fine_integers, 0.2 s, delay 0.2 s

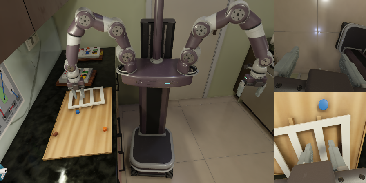R 159 -490 73, -1 1 -100, 29 -96 -1, 38. L 180 526 138, 0 0 -100, 0 -100 0, 94. Base. Camera 1007 -50 770, -79 -6 -61, -6 100 -2
15937,-48963,7328,-31009,-4580,93,3764,17971,52555,13760,31404,-2,-14,9400,0,0,0

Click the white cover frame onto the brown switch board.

15837,-48850,4112,-31066,-4590,82,3764,17967,52544,13763,31406,-1,-1,9400,-21,-3,0
